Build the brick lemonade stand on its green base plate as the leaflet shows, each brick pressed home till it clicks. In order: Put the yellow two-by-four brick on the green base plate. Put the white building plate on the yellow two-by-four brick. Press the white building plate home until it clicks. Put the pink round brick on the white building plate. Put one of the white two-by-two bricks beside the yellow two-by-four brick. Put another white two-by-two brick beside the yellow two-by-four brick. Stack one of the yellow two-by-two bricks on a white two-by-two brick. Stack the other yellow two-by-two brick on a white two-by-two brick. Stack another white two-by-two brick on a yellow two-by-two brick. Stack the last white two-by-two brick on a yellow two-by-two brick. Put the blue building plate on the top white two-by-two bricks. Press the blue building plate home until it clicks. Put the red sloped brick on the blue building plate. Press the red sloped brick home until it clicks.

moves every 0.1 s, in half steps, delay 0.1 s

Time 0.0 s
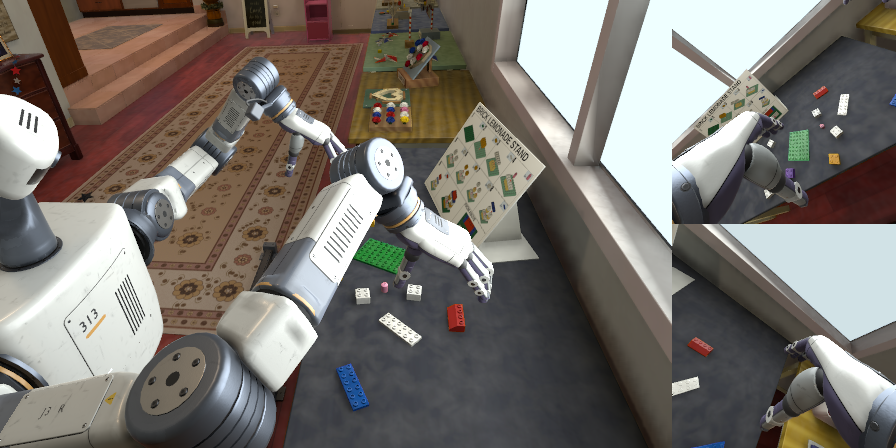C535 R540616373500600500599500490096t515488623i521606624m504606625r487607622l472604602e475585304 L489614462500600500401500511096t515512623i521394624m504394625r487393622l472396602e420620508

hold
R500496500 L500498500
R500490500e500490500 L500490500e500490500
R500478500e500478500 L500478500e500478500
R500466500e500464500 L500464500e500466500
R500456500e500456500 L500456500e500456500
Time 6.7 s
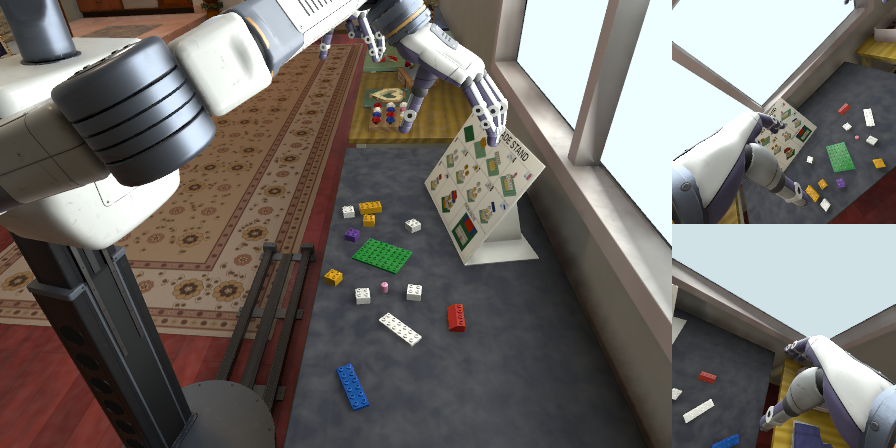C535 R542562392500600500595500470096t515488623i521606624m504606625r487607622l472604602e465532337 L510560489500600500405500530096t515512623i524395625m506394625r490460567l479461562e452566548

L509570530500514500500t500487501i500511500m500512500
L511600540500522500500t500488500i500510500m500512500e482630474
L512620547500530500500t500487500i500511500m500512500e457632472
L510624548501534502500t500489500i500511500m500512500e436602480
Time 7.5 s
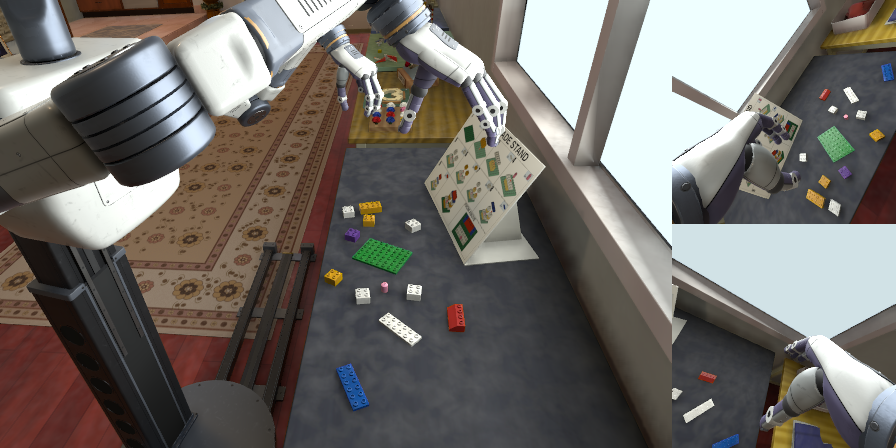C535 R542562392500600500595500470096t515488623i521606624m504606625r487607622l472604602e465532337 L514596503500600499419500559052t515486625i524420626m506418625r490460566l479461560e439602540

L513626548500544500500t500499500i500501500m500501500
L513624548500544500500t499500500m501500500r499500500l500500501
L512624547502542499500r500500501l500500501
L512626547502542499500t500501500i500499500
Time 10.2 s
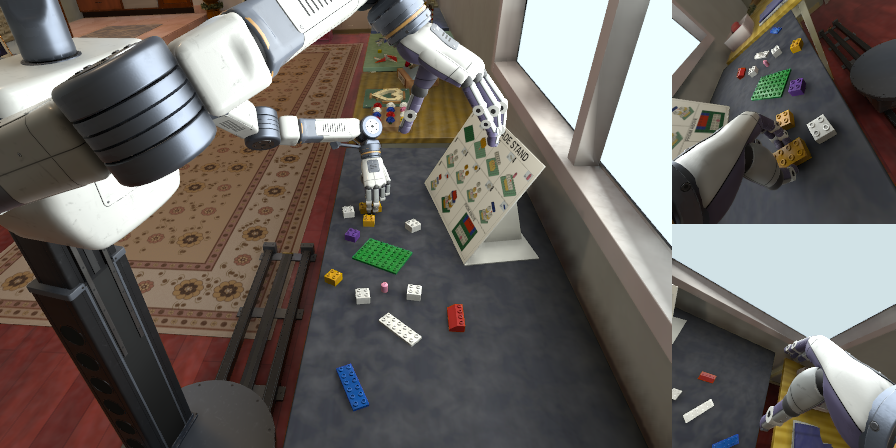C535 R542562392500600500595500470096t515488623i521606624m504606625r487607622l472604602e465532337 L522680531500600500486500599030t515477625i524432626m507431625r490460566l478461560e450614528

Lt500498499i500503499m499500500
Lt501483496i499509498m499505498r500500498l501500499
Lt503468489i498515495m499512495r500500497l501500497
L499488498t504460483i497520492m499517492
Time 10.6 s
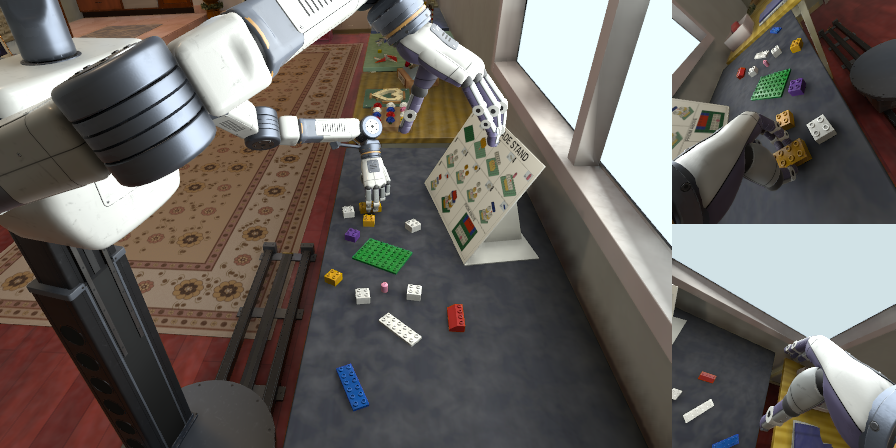C535 R542562392500600500595500470096t515488623i521606624m504606625r487607622l472604602e465532337 L522680531500600500486500599027t515476624i524434626m506433625r490460565l479461559e450614528

L499468491500502500500t505462484i497521492r500500497l501500497
L502452466500512500500t505462484i497522492m499518492r500500497l500500498
L505448429500524500500l500500498
L505460394500536500500r500500497l500500498
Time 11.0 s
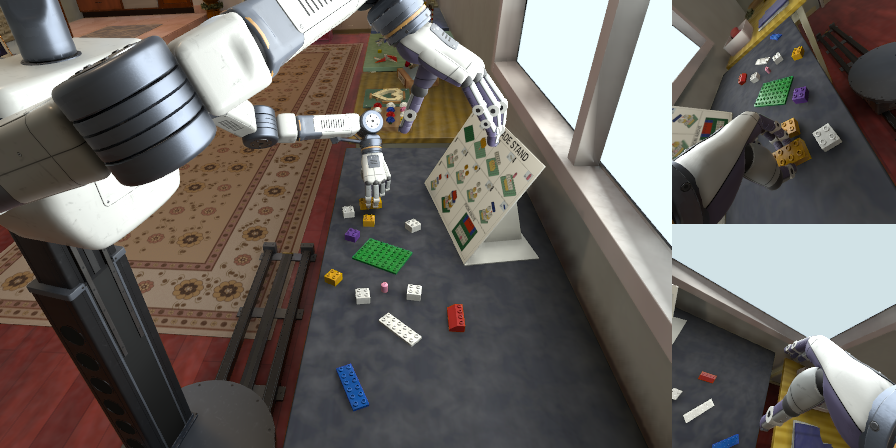C535 R542562392500600500595500470096t515488623i521606624m504606625r487607622l472604602e465532337 L522673527500600500491500600025t515474624i524434626m506433625r491460562l479461556e448613529

L505480375498542501500
L507496369498546501500r500500497l500499498
L508504368498550501500
L508504368498550501500
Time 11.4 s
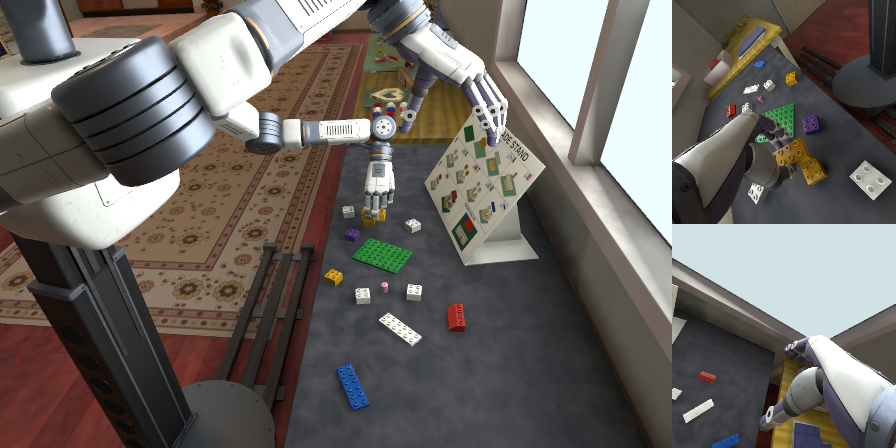C535 R542562392500600500595500470096t515488623i521606624m504606625r487607622l472604602e465532337 L523670507500600500515500599025t515474624i524435626m505433625r491460559l479460554e451616525

L505506368499546503500r499499498l500499498
L504510380499538503500
L505518401500530500500
L505524431500520500500r500498499l500499499
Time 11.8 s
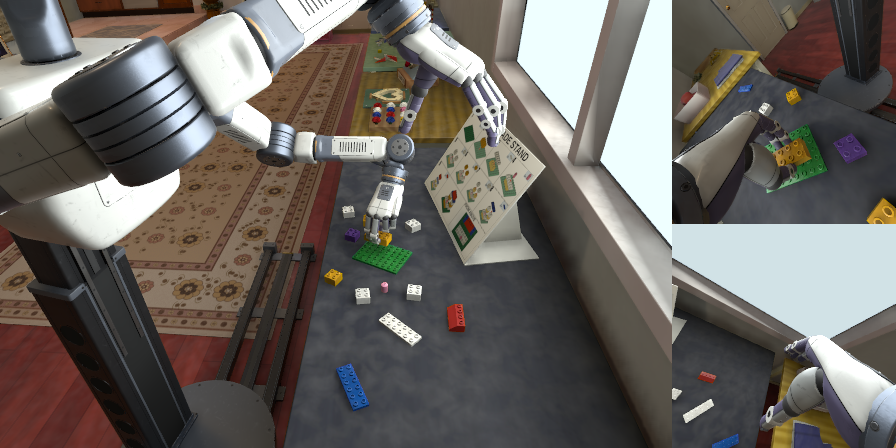C535 R542562392500600500595500470096t515488623i521606624m504606625r487607622l472604602e465532337 L524671479498600500547500588025t515474624i524435626m505433625r490459557l478459551e461620515

L500526462
L501522486
L500512496497500499500
hold
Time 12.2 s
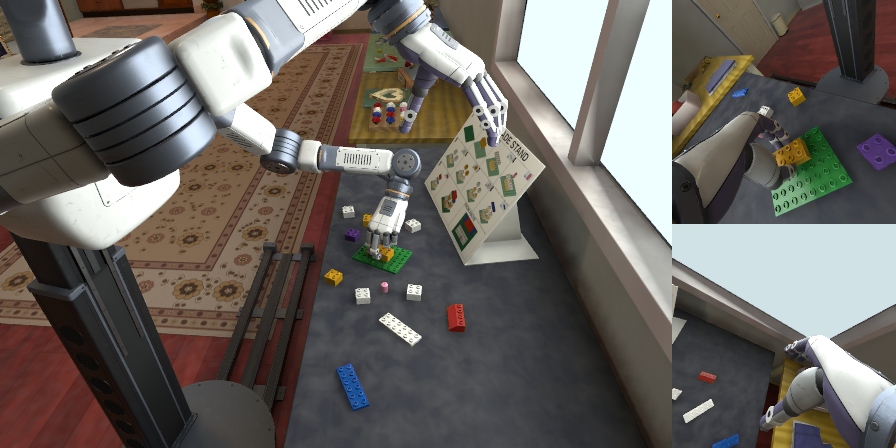C535 R542562392500600500595500470096t515488623i521606624m504606625r487607622l472604602e465532337 L525676472498600501553500585025t515474624i524435626m505433625r490457556l478458551e464622509

hold
hold
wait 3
L498502501502496499500
L497506502502494499500
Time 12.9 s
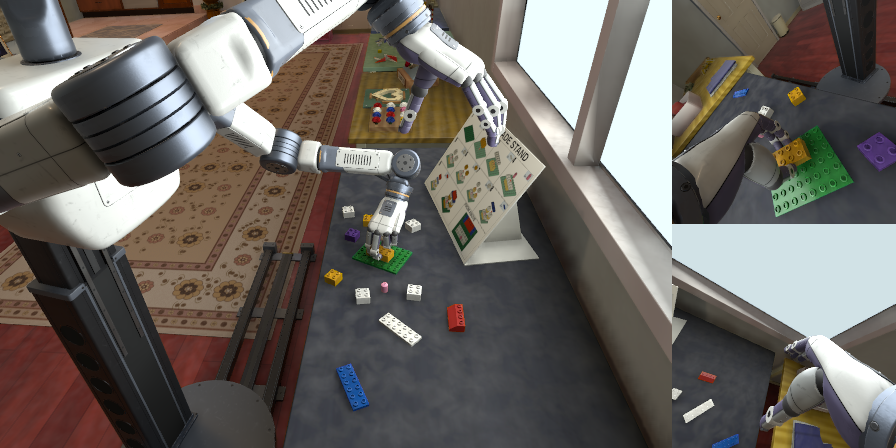C535 R542562392500600500595500470096t515488623i521606624m504606625r487607622l472604602e465532337 L525676472499600500553501585025t515474624i524435626m505433625r490457556l478458551e464622508

L498508501
L500506500
hold
L500502500
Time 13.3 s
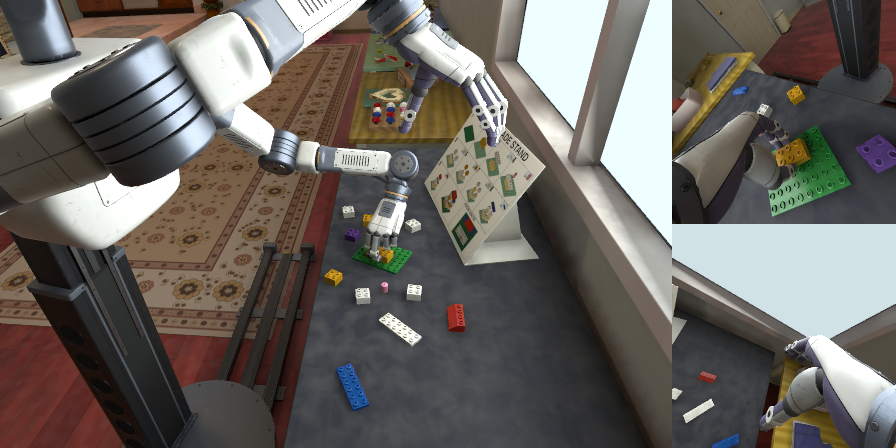C535 R542562392500600500595500470096t515488623i521606624m504606625r487607622l472604602e465532337 L524677472499600501551500586025t515474624i524435625m505433625r490457556l478458551e463623509

hold
L500504500
L500508500
L500512500
L500518500
L500522500
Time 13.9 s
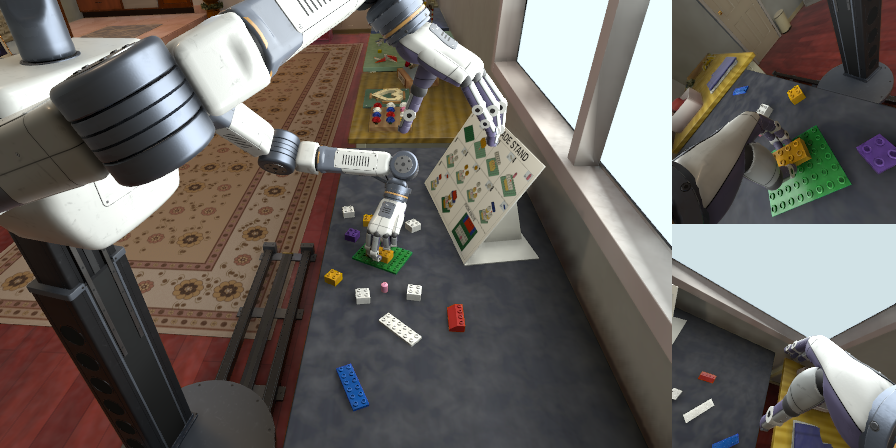C535 R542562392500600500595500470096t515488623i521606624m504606625r487607622l472604602e465532337 L524677472499600500551500586025t515474624i524435625m505434624r490457556l478458551e463623509

L500526500
L500530500
hold
hold
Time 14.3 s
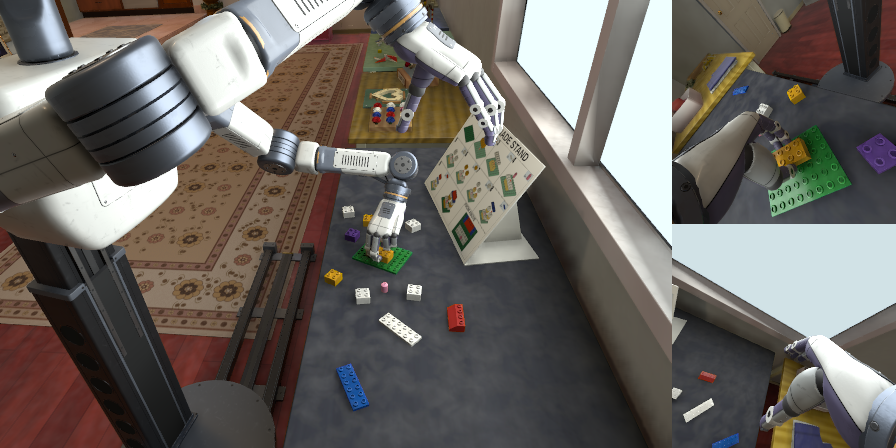C535 R541562392500600500595500470096t515488623i521606624m504606625r487607622l472604602e465532337 L524678472500600500551500586025t515475624i525435625m505434624r490457556l478458551e463623508

hold
hold
L498512501t502479494i498510497m500509497
L498504501t501500500i500501500m500501500
L498502501t500502500i500498500m500498500
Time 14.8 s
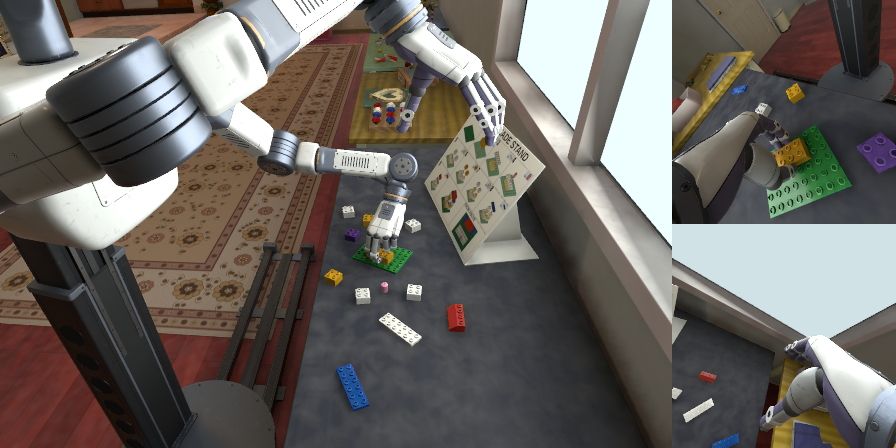C535 R541562392500600500595500470096t515488623i521606624m504606625r487607622l472604602e465532337 L524678472500600501551500586025t515475624i524435625m505434624r490457556l478458551e463623508

L501500502t500503500i500496500m500496500
L501490502t500508500i500490500m500491500r500501502l500501501
L500478500i500490500m500490501r500503503l501503503
L500466500t500504500i500494500m500495501r500502506l500501504
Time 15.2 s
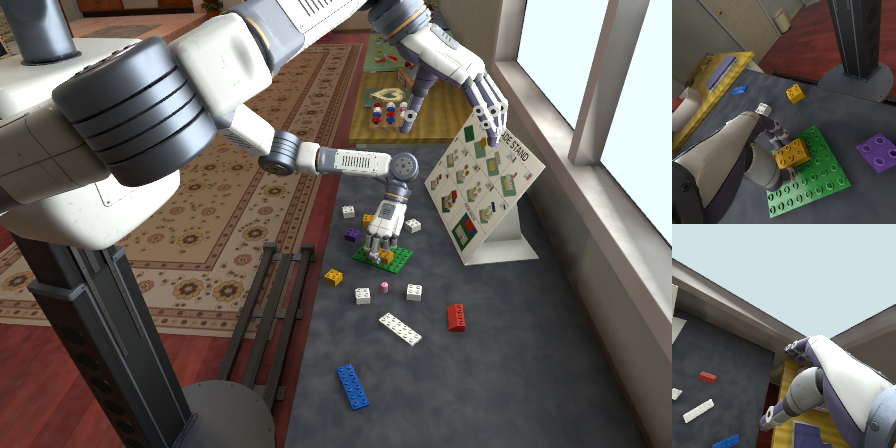C535 R542562392500600500595500470096t515488623i521606624m504606625r487607622l472604602e465532337 L524678472499600501551500586034t515479624i524430625m506429624r490458556l478458551e463623509

L500464500t500499500i499499500m501500501r500501504l500501503
L500476500r500500503l501501506
Lr500500502
Lr500500502
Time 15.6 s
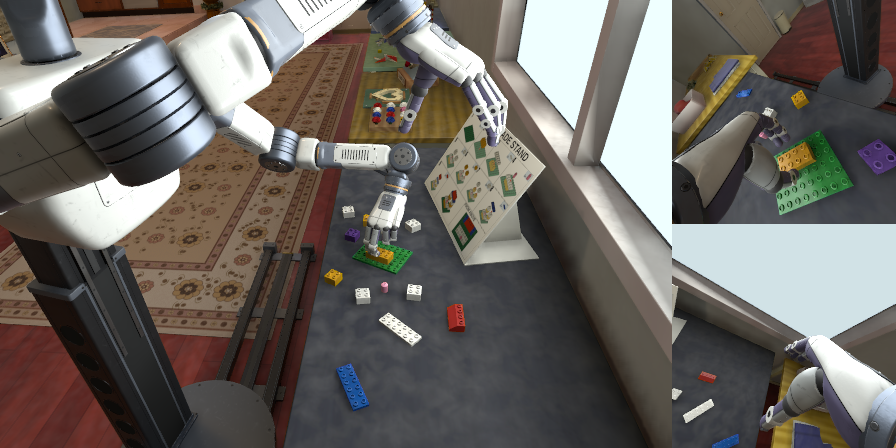C535 R542562392500600500595500470096t515488623i521606624m504606625r487607622l472604602e465532337 L524672472499600501551500586043t515482624i524424626m506425626r490460562l478461556e463622510

L500500500r500500502
Lr500500502
Lt500501500i500499500m500501499
Lt500507501i498491501m499510495
Lt500518501i495480501m498522480
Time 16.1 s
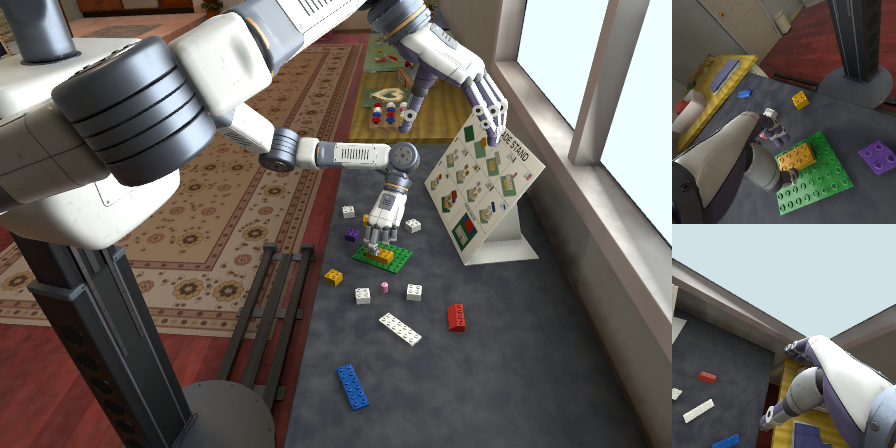C535 R542562392500600500595500470096t515488623i521606624m504606625r487607622l472604602e465532337 L524671472499600500551500586042t515482624i524424626m507425625r490460565l479461559e463622510

Lt500525499i493477499m499529461r500500501
Lt501523498i494479497m501520456
Lm501509474
Lm501501489
